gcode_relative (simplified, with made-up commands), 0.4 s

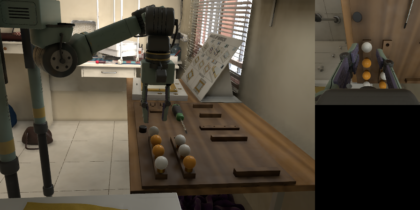R 542 -189 96, 0 1 -100, 100 6 0, 40. Base. Camera 492 -881 366, 7 94 -33, 100 -6 5

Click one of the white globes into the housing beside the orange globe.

G91 G1 X0.4 Y-2.4 Z-2.0
